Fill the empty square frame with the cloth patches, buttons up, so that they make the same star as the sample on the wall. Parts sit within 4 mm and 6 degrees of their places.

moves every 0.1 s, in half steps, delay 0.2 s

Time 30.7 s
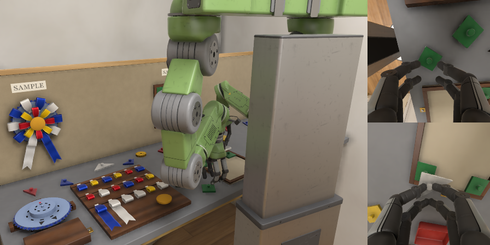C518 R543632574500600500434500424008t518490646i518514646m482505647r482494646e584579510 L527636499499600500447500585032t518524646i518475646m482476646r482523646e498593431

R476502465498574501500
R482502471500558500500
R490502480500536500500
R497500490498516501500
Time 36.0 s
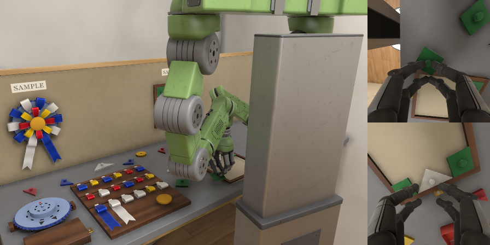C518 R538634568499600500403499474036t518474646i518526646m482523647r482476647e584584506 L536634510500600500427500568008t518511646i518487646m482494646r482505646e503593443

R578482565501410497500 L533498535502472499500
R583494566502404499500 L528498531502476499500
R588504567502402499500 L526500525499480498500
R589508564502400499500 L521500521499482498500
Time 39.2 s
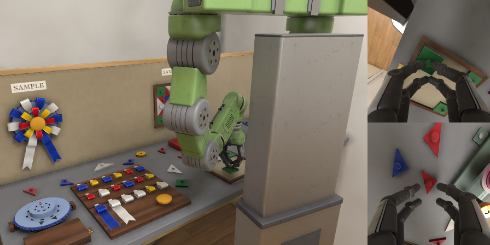C518 R610636619500600500594500465032t518476646i518524646m482523647r482476647e601563543 L548634524500600500407500538008t518511646i518487646m482494646r482505646e512594460

R499526494r500505499 L496522500500498500500
R499526494t500504500i500496500m500494500r500505500 L495526498
R498518496t500504500i500496500m500495500r500504500 L496522497
R499508498t500504500i500496500m500496500r500504500 L499516498
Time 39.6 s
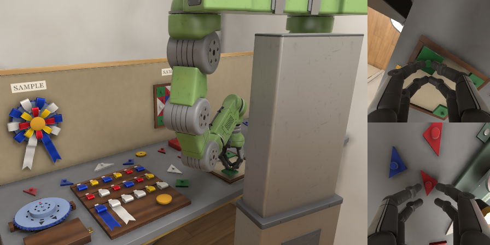C518 R610640619500600500594500465025t518480646i518521646m482519646r482480646e602564543 L548637524500600499407500537008t518511646i518487646m482494646r482505646e512594459

Rt500504500i500496500m500495500r500504500 L499512498
R498498496t500504500i500496500m500495500r500504500 L499508494
Rt500504500i500496500m500495500r500504500 L497504490
Rt500504500i500496500m500495500r500504500 L497502490
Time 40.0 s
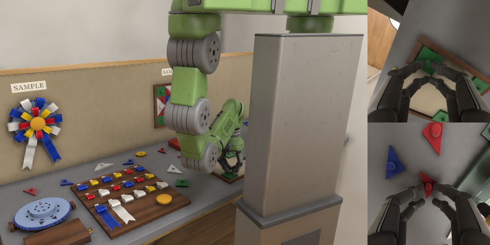C518 R610642619500600500594500465016t518484646i518516646m482514647r482484646e602565543 L548641524500600499407500537008t518511646i518487646m482494646r482505646e511596459

Rt500504500i500496500m500495500r500504500 L498500492
Rt500499500i500501500m500495500r500504500 L499500494
Ri500501500m500495500r500504500
Rr500504501
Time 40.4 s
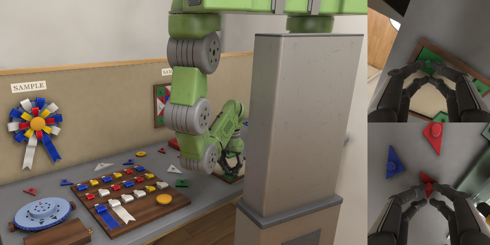C518 R610642619500600500594500465011t518487647i518514647m482508647r482489646e601565543 L548641523500600500407500537008t518511646i518487646m482494646r482505646e511596457

Rr500504500
Rt500501500i500498500m500498499r500502499
Rt500506498i500492497m500491496r500507496
Rt500510496i500486494m500485492r500513493
Rt500511495i500484493m500483491r500516492
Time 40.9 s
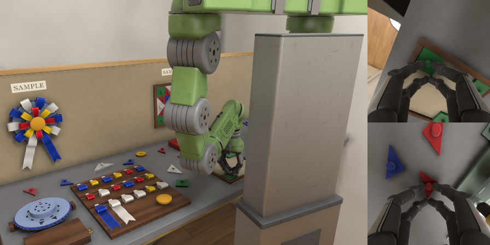C518 R610642619500600500594500465012t518486647i518514647m482505647r482492647e601565543 L548641523500600500407500537008t518511646i518487646m482494646r482505646e511596457

hold
hold
Rt500510496m500484492
hold
hold
R498496496
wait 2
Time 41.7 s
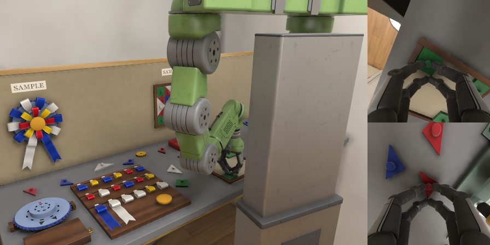C518 R610642619500600500594500465008t518488646i518512646m482504646r482493646e601565543 L548641523500600500407500537008t518511646i518487646m482494646r482505646e511596457

hold
R498486496 Lt500495498i500508497m500507497r500493497
R497474495 Lt500499500i500501500m500501500r500499500
R487460486 Lt500501500i500499500m500499500r500501500
R474450473 Lt500502500i500499500m500499500r500502500
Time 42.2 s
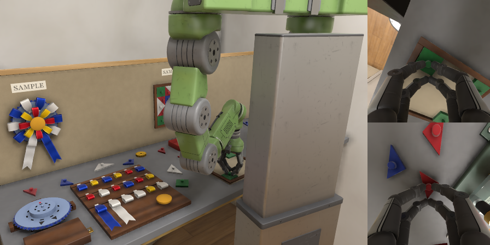C518 R609640619500600500594500465008t518488646i518512646m482504646r482493646e601564543 L548641523500600500407500537009t518511646i518486646m482494646r482506646e511596457

R452450452500498500500 Lt500502499i500498499m500498499r500502499
R435458434 Lt500503500i500498500m500498500r500503500
R423472424500498500500 Lt500508500i500491500m500488500r500513500
R416488418 L499496498t500510501i500490501m500485501r500515501
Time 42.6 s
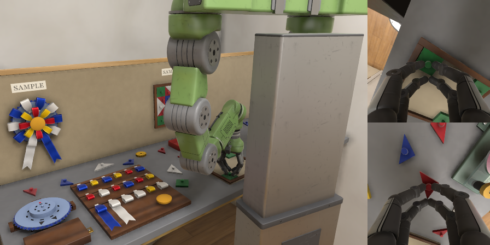C518 R602631611500600501594500466008t518488646i518512646m482504646r482493646e599564536 L548641523500600499407500537013t518514646i518484646m482492646r482508646e511596457

R414500415498496501500 L499486498i500493501
R415504417 L496474500i500498500
R413508417 L481460502500504500500t501501500r500503500
R413510416498498501500 L460452504500510500500i500501500
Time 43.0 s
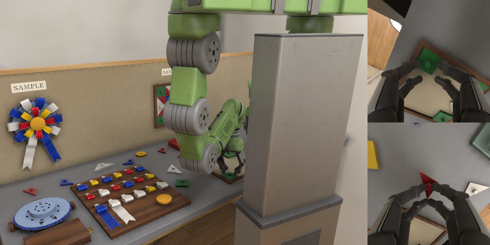C518 R584629594500600501595500468008t518488646i518512646m482504646r482493646e593567519 L547639523500600500407500537032t518523647i518475647m482478647r482522647e511596457

R414510413e495522443 L430456507501518502500
R414510413498498501500 L404466513501526502500
R415512417498498501500 L390482515501530502500
R420514421498498501500 L383496514501530502500
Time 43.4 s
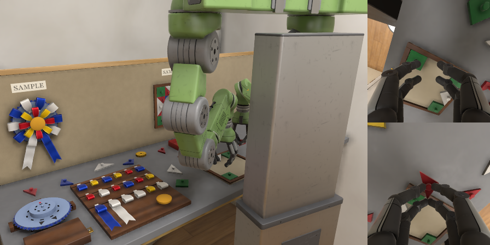C518 R565630576500600501595500469008t518488646i518512646m482504646r482493646e591571505 L536630524500600500411500547032t519524646i518476647m482477647r482524646e509592457

R429510432498498501500 L379500516501532502500
R444508445 L379500516501532502500
R467508465 L381500515499532503500
R485504483 L381498515499532503500
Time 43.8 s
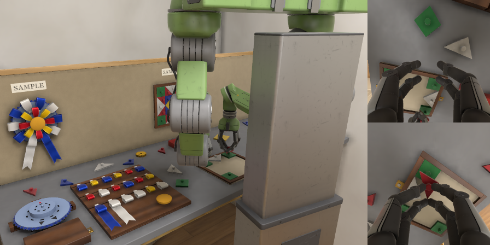C518 R549633561501600501595499470008t518488646i518512646m482504646r482493646e591573497 L510628528501600500425500566032t519524646i518476647m482477647r482524646e506589455

R494502492 L379498516502532504500
R498500496 L379500516502530504500
L379500516501530502500
L378498514501532502500
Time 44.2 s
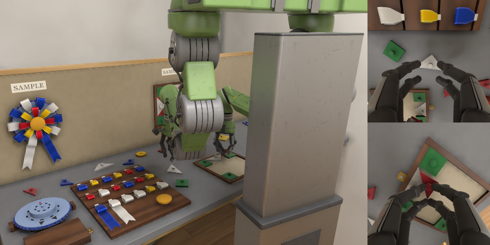C518 R545634557500600500595500470008t518488646i518512646m482504646r482493646e591574495 L484628532501600500442500582032t519524646i518476647m482477647r482524646e503586459

R502498499500498500500 L378498514501532502500
L378498514502532504500
L379502516502532504500
R501500497 L377508517501532502500
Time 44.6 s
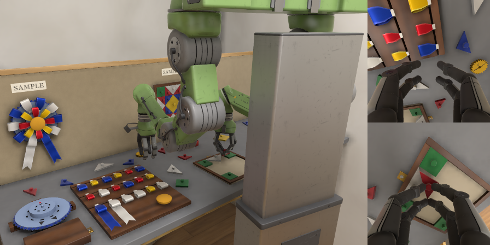C518 R545634557500600500596500471008t518488646i518512646m482504646r482493646e591574495 L458628536501600500463500593032t519524646i518476647m482477647r482524646e495583469

L378514514501530502500
L380520514502530504500
L395522513502528504500
L417520511502522504500
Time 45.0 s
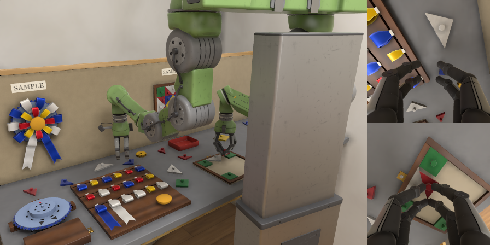C518 R545634557500600500596500471008t518488646i518512646m482504646r482493646e591574495 L431631539501600500486500599032t519524646i518476647m482477647r482524646e481578479

L448516507502514504500
L475510503
L491504500501502502500
L500500500
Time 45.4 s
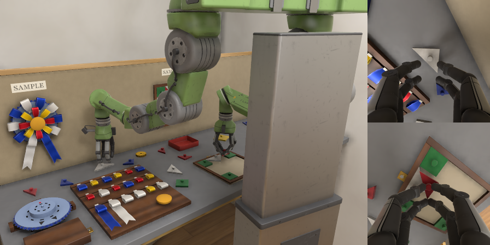C518 R545634557500600500596500471008t518488646i518512646m482504646r482493646e591574495 L415635542500600500500500600032t519524646i518476647m482477647r482524646e470573486

hold
hold
hold
hold
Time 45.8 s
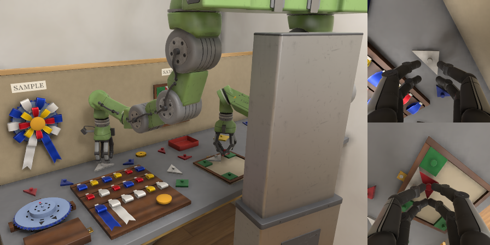C518 R545634557500600500596500471008t518488646i518512646m482504646r482493646e591574495 L415636542500600500500500600032t519524646i518476647m482477647r482524646e469573486

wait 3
R504500500 L504496500
hold
hold
R502500499
hold
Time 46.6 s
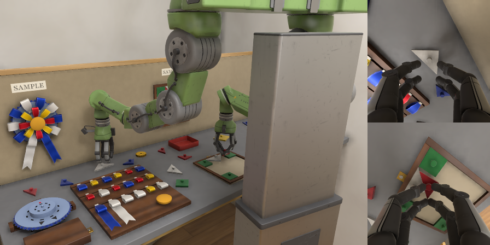C518 R546634557500600500596500471008t518488646i518512646m482504646r482493646e591574495 L415636542500600500500500600032t519524646i518476647m482477647r482524646e469573486

R502500499 L502500499t500498500i500503500m500503500r500497500
R500508500500502500500 L504514498t500495500i500505500m500505500r500495500
R498518501500504500500 L504528500i500505500m500505500
R498524501500504500500 L504528500t500495500i500505500m500505500r500495500
R500522500 L504520498t500495500i500505500m500505500r500495500
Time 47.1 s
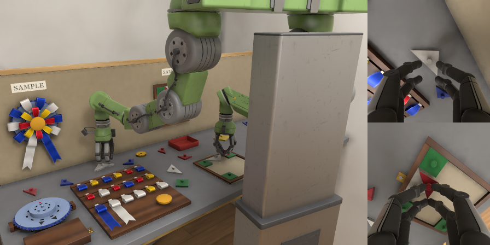C518 R545635558500600500595500470008t518488646i518512646m482504646r482493646e591574495 L415638542500600500500500600025t519520646i518479647m482480647r482521646e469573486

R502518499501500502500 L501510497t500495500i500505500m500505500r500495500
R502512499 L501502497t500495500i500505500m500505500r500495500
R501508502 Lt500495500i500505500m500506500r500495500
R500504504 L504498498t500495500i500505500m500506500r500495500
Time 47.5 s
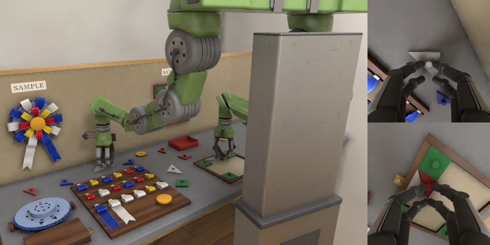C518 R545640558500600500595500469008t518488646i518512646m482504646r482493646e591576496 L415642542500600500500500600013t519514646i518485647m482485647r482515647e469574486

R501502506 Lt500501500i500500499m500506500r500495500
R501500506 L502500499i500500499m500506499r500495500
Lm500505500r500495500
Lt500498499i500502499m500502499r500499499
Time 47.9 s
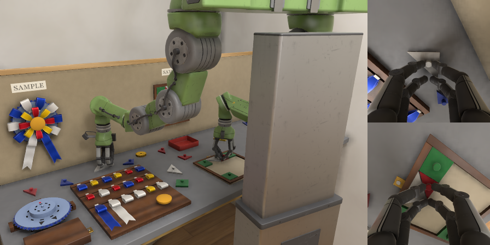C518 R545641559500600500595500469008t518488646i518512646m482504646r482493646e590577497 L415642542500600500500500600011t519513647i518486647m482492647r482509647e469574486

Lt500493498i500509497m500507497r500493497
Lt500489496i500515494m500513493r500487493
Lt500488495i500518493m500516492r500484492
Li500517493m500515492
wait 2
Rt500505498i500492497m500492496r500508496 L504486498
Rt500501500i500499500m500499500r500501500 L508470498500502500500
Rt500499500i500501500m500501500r500499500 L522456496500508500500
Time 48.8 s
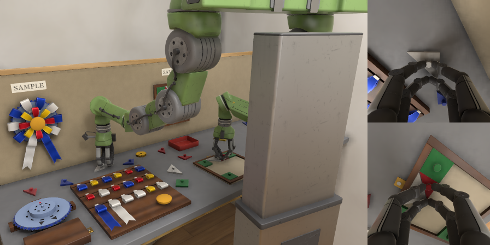C518 R545641559500600500595500469008t518488646i518512646m482504646r482493646e590577497 L415642542500600500500500600008t519512646i518488646m482496646r482506646e469574486

Rt500498500i500501500m500501500r500498500 L541446493500516500500
Rt500498500i500502500m500502500r500498500 L574446489500528500500
Rt500497500i500503500r500497500 L602454486500540500500
Rt500490500i500510500m500512500r500488500 L617472484500546500500
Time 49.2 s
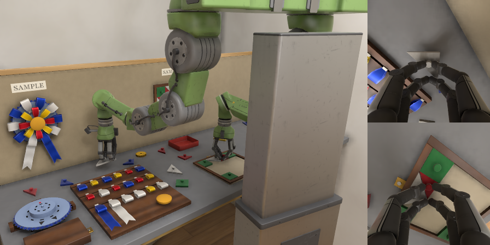C518 R545641560500600500595500469012t518487646i518514646m482506647r482491646e590577497 L420634541500600500507500600008t519512646i518488646m482496646r482506646e473574484

Rt500485500i500514500m500517499r500485500 L615488485499546498500
Rt500486500i500513500e499510503 L573498489497528499500
R500500500t500494500i500510500m500509500e499524503 L524500495497510499500e511494495
Rt500501501i500502501r500497501 Le499492503
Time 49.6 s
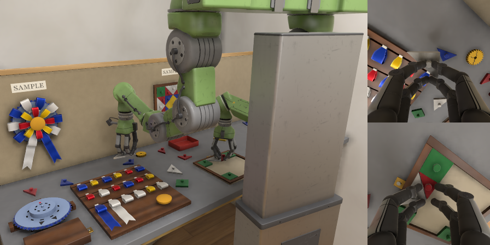C518 R545641559500600500595500469029t518477646i518522646m482515647r482482646e590577497 L443627538499600501537499593008t519512646i518488646m482496646r482506646e487578475

Rt500504501i500497501
Rt500504500 L502500499
Rt500503500i500495500
R504496498t500505498i500494498m500494498r500506498 L527498496500510500500
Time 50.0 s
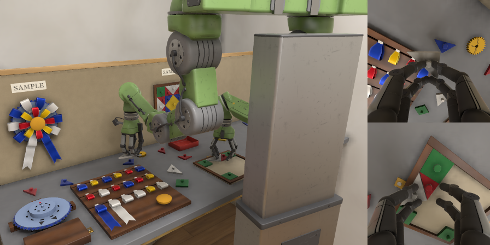C518 R544641560500600500595500469040t518473647i518529647m482523646r482476646e590580497 L446627538499600500541500591008t519512646i518488646m482496646r482506646e488577474

R504484498t500501500i500497500m500501500r500500501 L573500489500530500500
R510470497i500498500r500499501 L610502485500544500500
R525458497496498502500m500503501r500497501 L622502481500548500500
R551456495492494502500 L620504482500550500500
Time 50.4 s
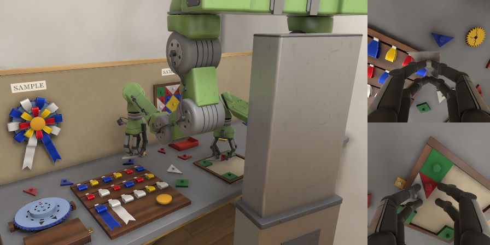C518 R545640560500600500595500469032t518477646i518525646m482521646r482479646e590580497 L453627537500600500551500586008t519512646i518488646m482496646r482506646e492578471

R578462496486492502500 L619508485499550498500
R600474496482490504500 L620510486499550498500
R615490495480490505500 L618510487499550498500
R500500500500500500500 L500500500500500500500
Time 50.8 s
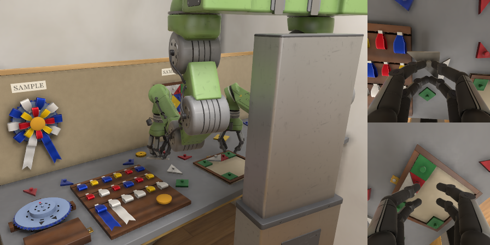C518 R555631559498600494596500472032t518476647i518524647m482524646r482476647e593575495 L479629533499600500578501562008t519512646i518488646m482496646r482506646e502580461

hold
hold
hold
L501498497
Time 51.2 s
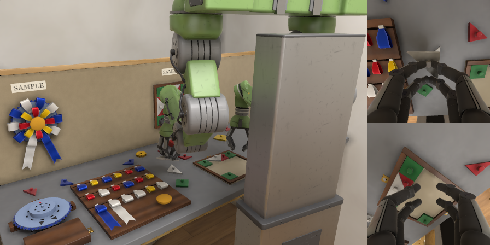C518 R561630559497600491597501474031t518476647i518524647m482524647r482476647e594574494 L486629533499600500584501554008t519512646i518488646m482496646r482506646e503580459

hold
R503498496 L505496497
L507496497500502500500
L522496496500510500500
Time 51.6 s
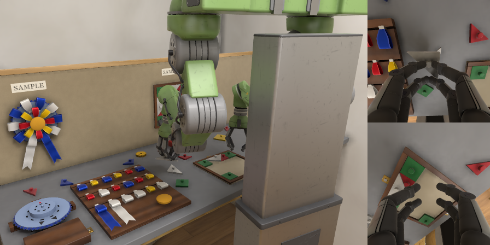C518 R561630559497600491597501474031t518476647i518524647m482524647r482476647e594574494 L485629533499600500584501554008t519512646i518488646m482496646r482506646e503580459

L541496493500518500500
L566498490500528500500
L587500487500536500500
L599504488499540498500
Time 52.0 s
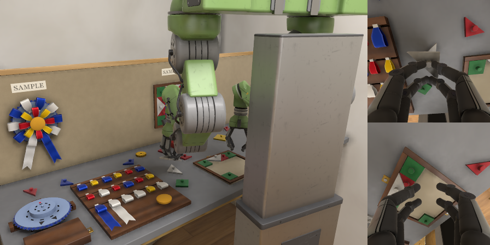C518 R561630559497600491597500474031t518476647i518524647m482524647r482476647e594574494 L490628532499600500588501548008t519512646i518488646m482496646r482506646e504579457

L603508488499544498500
L601512489501544497500
L599514488501542497500
L587512491499536498500
